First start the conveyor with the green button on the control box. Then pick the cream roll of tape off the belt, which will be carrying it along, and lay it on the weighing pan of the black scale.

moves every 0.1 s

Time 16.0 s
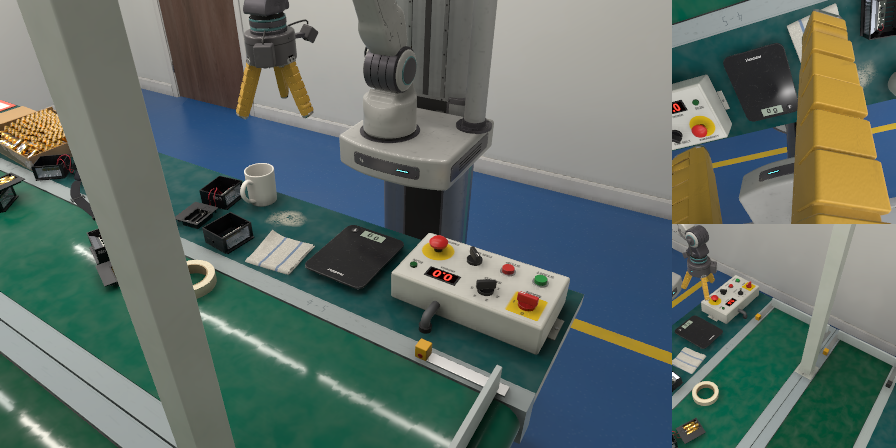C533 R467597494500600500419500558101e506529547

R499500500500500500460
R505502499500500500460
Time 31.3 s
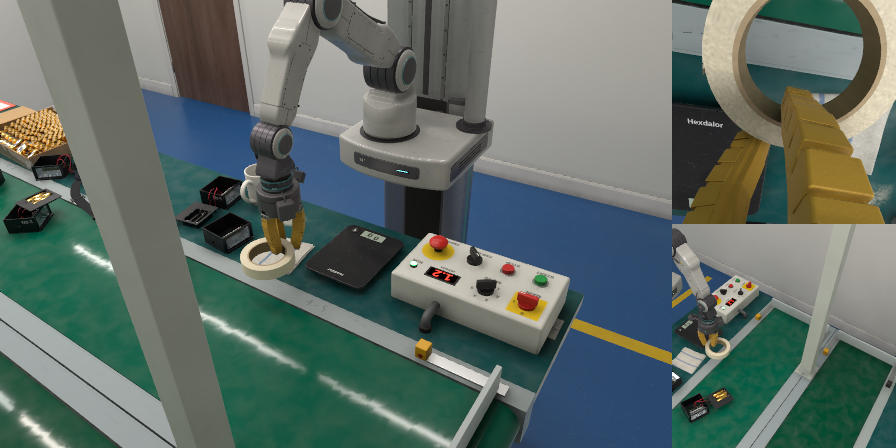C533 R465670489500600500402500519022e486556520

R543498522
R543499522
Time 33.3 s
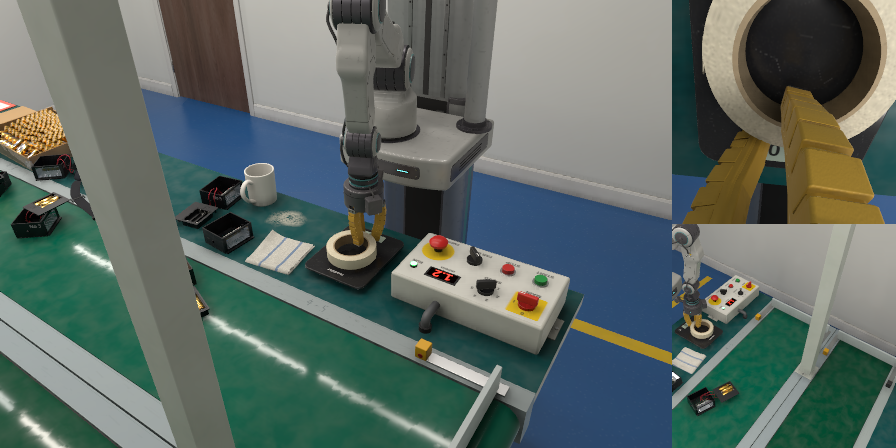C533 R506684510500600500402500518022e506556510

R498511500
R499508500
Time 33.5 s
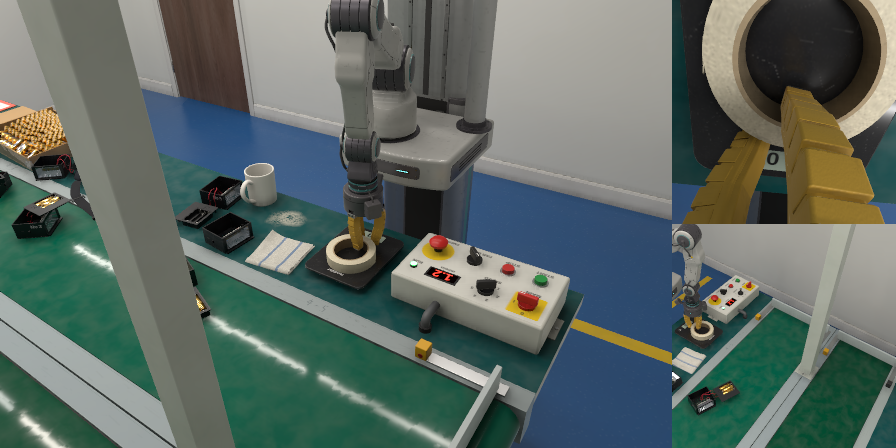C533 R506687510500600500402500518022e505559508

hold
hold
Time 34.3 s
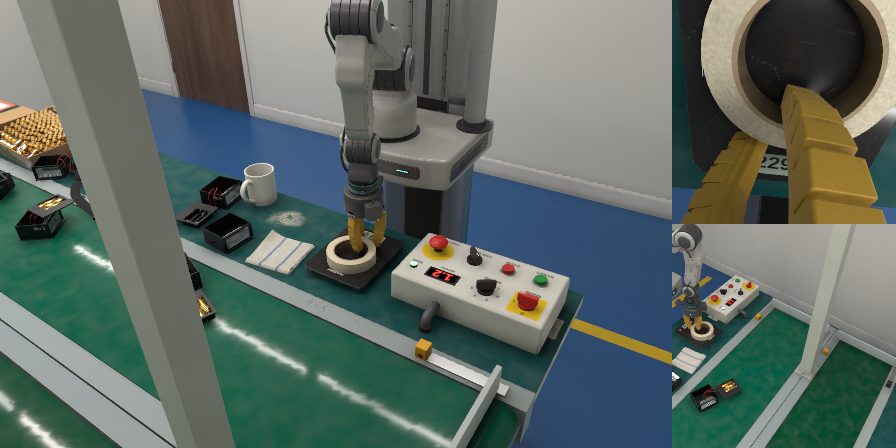C533 R506687510500600500402500519030e505560507

hold
R499500501500500500536
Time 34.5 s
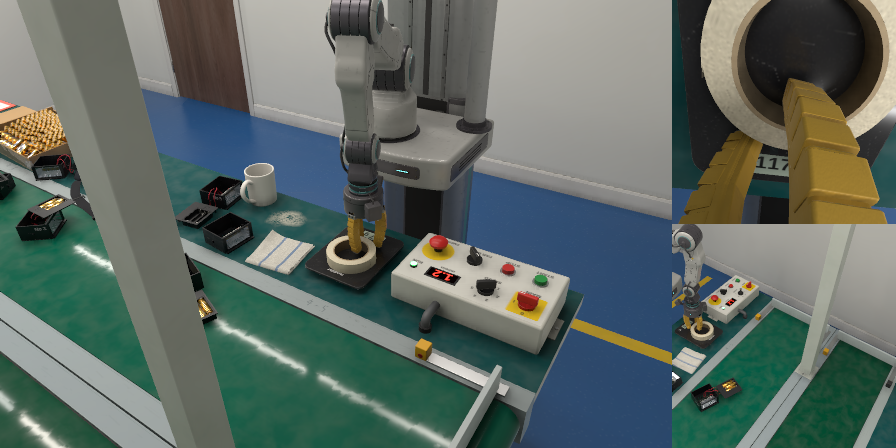C533 R506687510500600500402500519039e505560507

R499495501
R500487501
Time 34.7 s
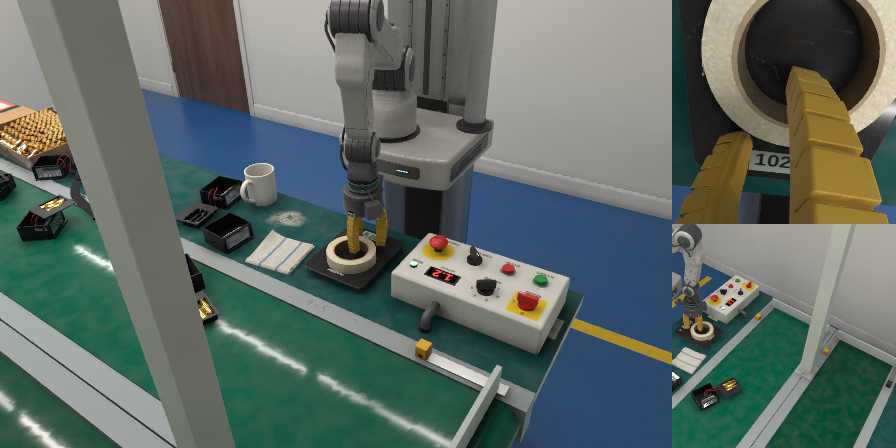C533 R506686510500600500402500519055e505559508

R500475500
R499463500
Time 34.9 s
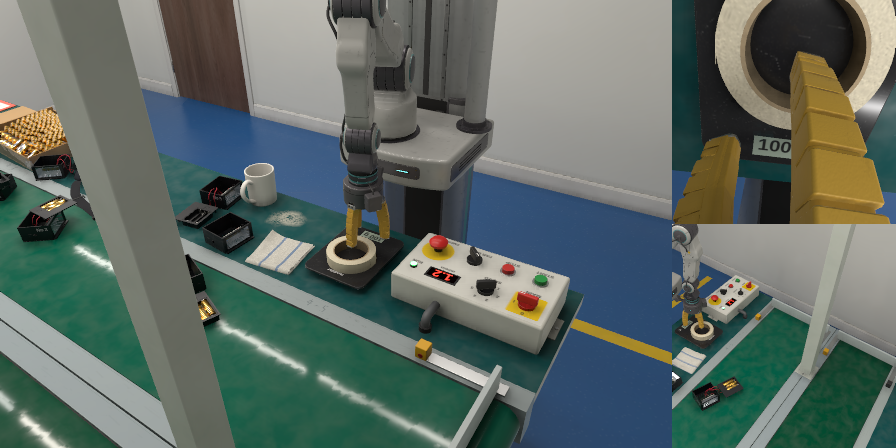C533 R506679510500600499402500518070e506554511

R499455501
R499451501
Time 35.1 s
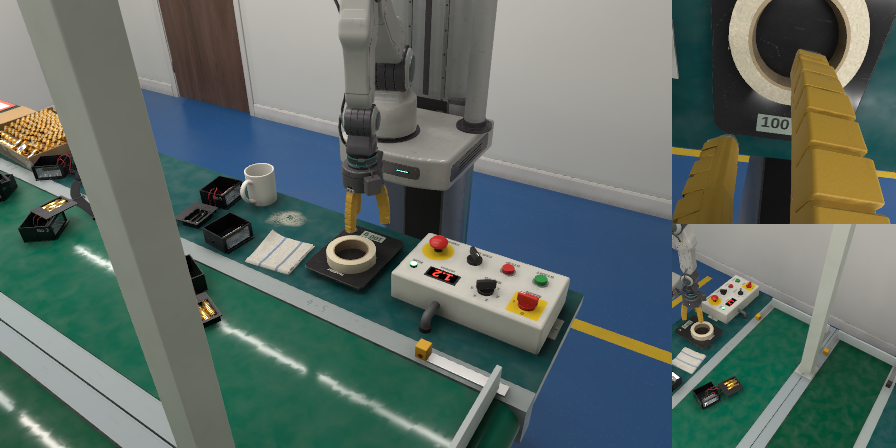C533 R506669510500600499402500519070e509545519

R499455501
R499464501
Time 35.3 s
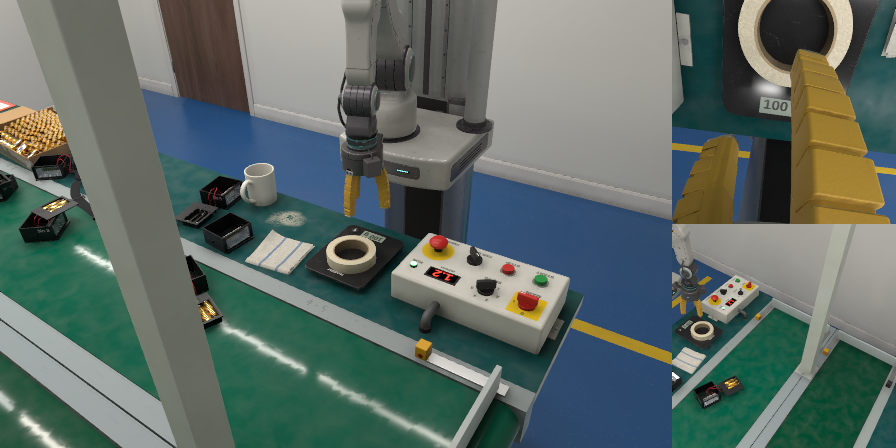C533 R506659510500600499402500519070e512537529

R499477500
hold
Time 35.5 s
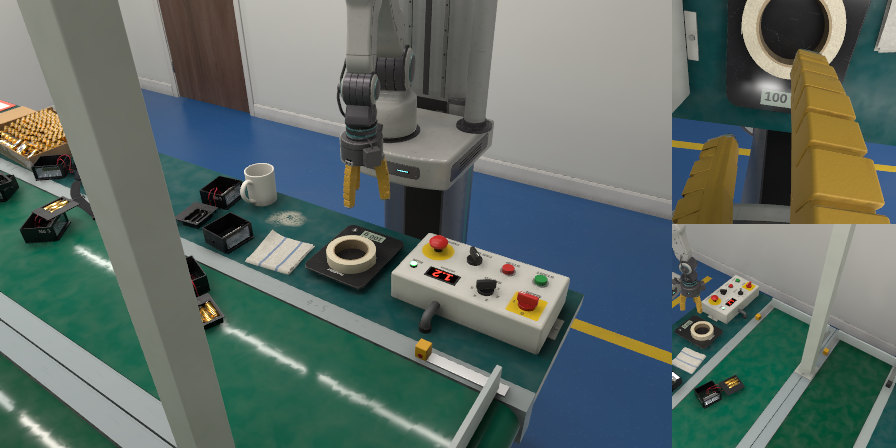C533 R506655510500600499402500519070e513533534

R499499499
hold
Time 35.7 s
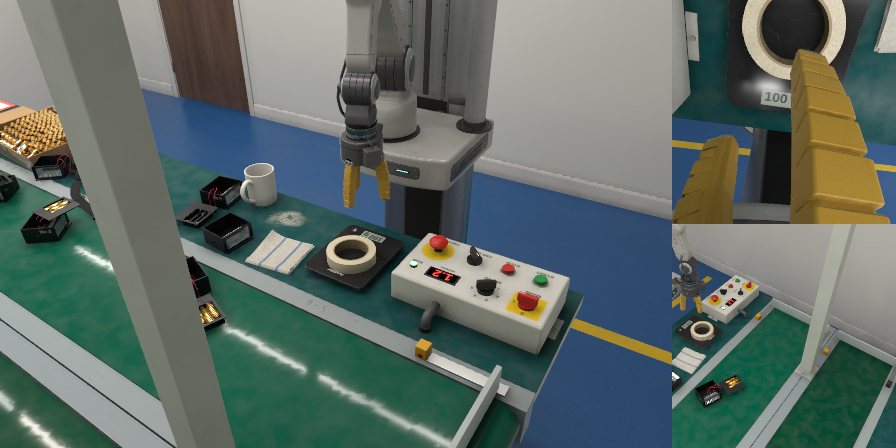C533 R506655510500600500402500519070e513533534

hold
hold
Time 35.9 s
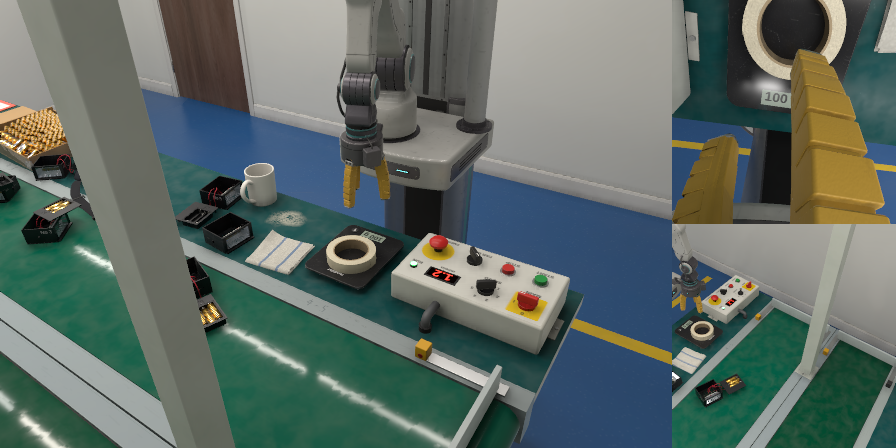C533 R506655510500600500402500519070e513533534

hold
hold
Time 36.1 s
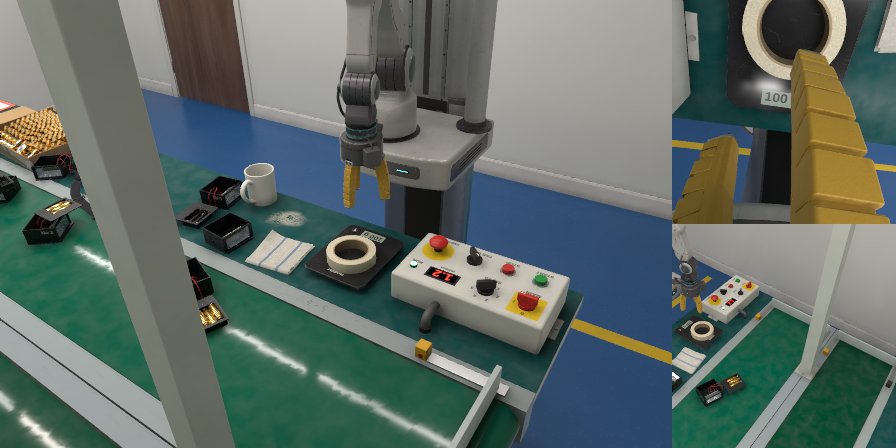C533 R506655510500600500402500519070e513533534

hold
hold
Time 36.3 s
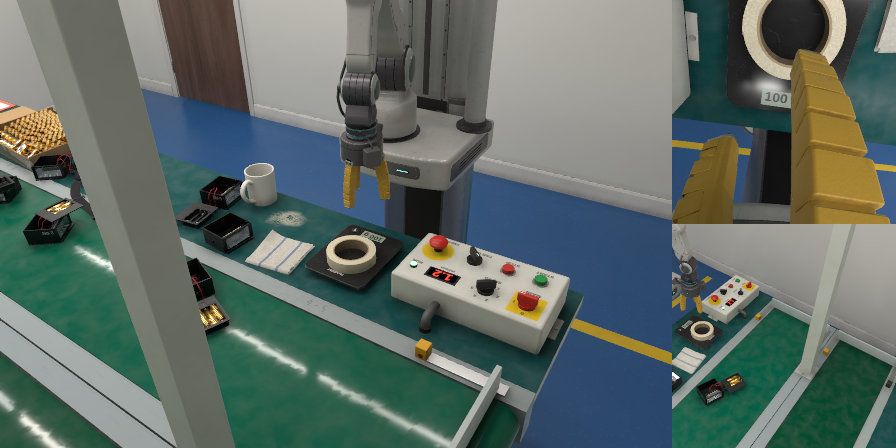C533 R506655510500600500402500519070e513533534

hold
hold
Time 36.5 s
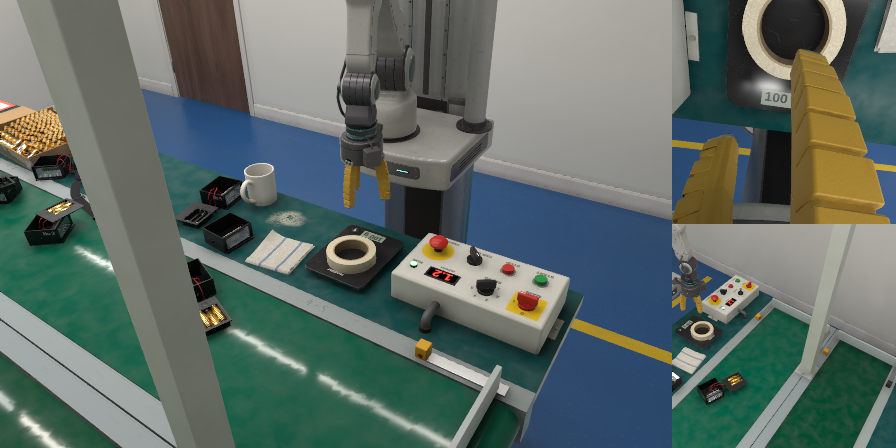C533 R506655510500600500402500519070e513533534

hold
hold
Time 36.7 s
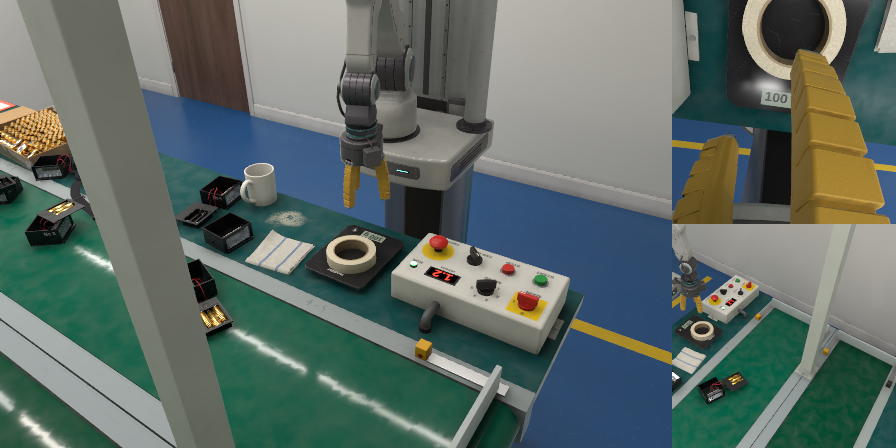C533 R506655510500600500402500519070e513533534

hold
hold
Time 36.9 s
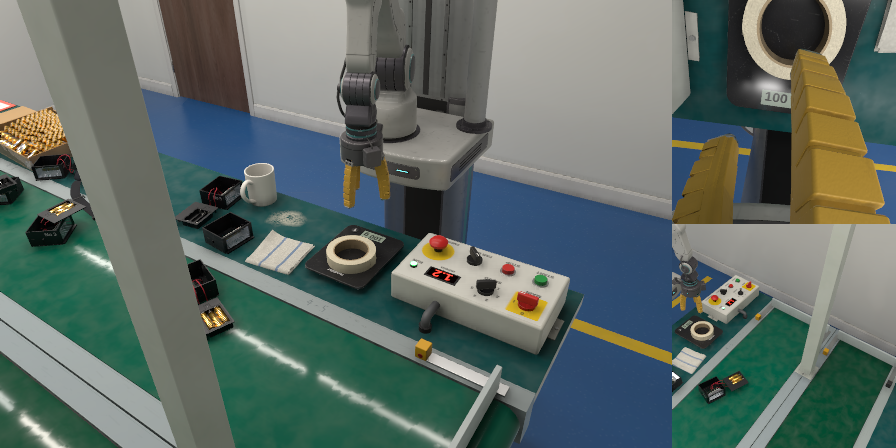C533 R506655510500600500402500519070e513533534

hold
hold
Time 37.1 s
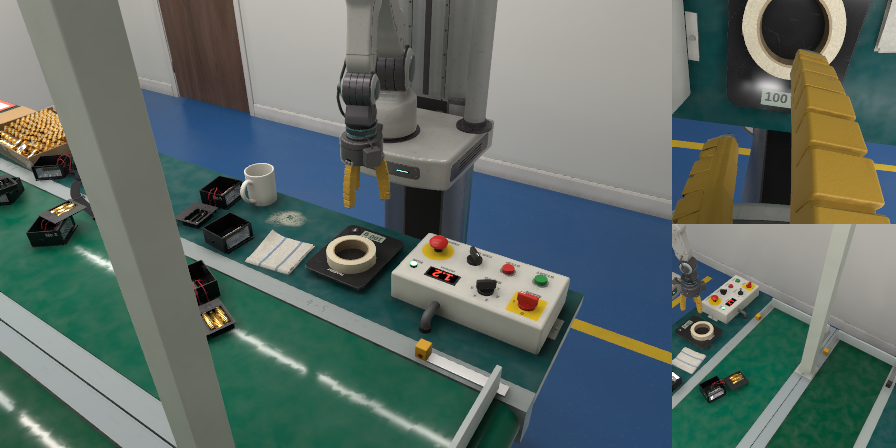C533 R506655510500600500402500519070e513533534

hold
hold
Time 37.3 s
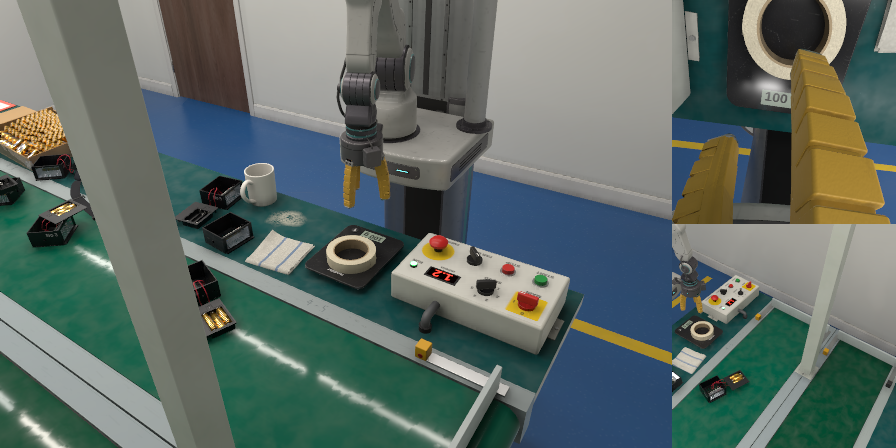C533 R506655510500600500402500519070e513533534

done
